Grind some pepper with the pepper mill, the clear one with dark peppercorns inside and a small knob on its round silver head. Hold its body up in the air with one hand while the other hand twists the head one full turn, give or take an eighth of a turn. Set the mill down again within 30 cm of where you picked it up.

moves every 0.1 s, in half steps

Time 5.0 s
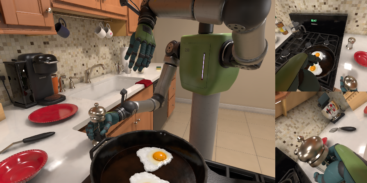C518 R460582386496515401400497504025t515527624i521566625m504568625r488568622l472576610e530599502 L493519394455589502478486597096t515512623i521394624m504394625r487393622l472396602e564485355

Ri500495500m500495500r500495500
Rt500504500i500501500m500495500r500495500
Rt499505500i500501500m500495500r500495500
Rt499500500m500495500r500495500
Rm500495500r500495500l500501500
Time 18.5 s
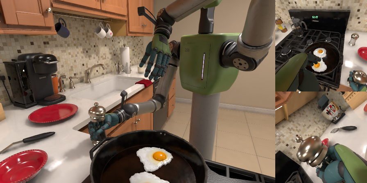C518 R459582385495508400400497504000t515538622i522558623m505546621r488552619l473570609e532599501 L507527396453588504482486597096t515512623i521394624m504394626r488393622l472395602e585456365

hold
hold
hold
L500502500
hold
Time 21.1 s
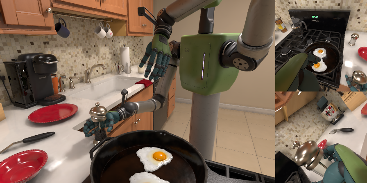C518 R460581391495508400400497504081t514499624i521596626m504595625r488595622l473596607e532600506 L507527396453588504482486597096t515512623i521394624m504394626r488393622l472395602e585457365

R504486565
R503480569i500505499r500507500
R501474570e485496572
R502470565e483492570
R503466561
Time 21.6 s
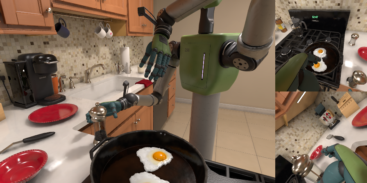C518 R461575409495508400400497504096t515488623i521606624m504606625r488607622l472604602e529600525 L507527396453588504482486597096t515512623i521394624m504394626r488393622l472395602e585457365

R503468551
R499474535
R499482521
hold
hold
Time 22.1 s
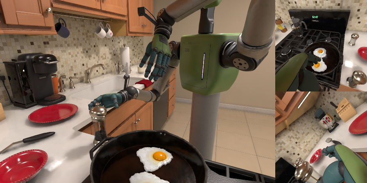C518 R461569418495508400400497504096t515488623i521606624m504606625r488607622l472604602e527599533 L507527396453588504482486597096t515512623i521394624m504394626r488393622l472395602e585457365

hold
hold
R500500500
hold
hold
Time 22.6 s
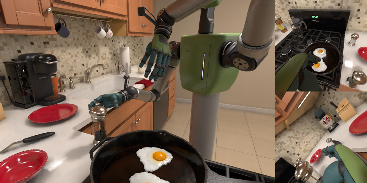C518 R461569418496508400400497504096t515488623i521606624m504606625r488607622l472604602e527599533 L507527396453588504482486597096t515512623i521394624m504394626r488393622l472395602e585457365

hold
hold
hold
hold
hold
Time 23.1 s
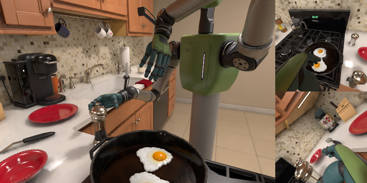C518 R461569418496508400400497504096t515488623i521606624m504606625r488607622l472604602e527599533 L507527396453588504482486597096t515512623i521394624m504394626r488393622l472395602e585457365

hold
hold
hold
hold
hold
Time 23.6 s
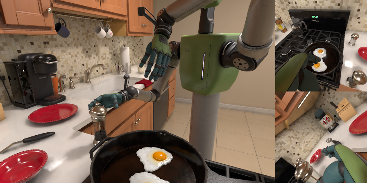C518 R461569418496508400400497504096t515488623i521606624m504606625r488607622l472604602e527599533 L507527396453588504482486597096t515512623i521394624m504394626r488393622l472395602e585457365

done
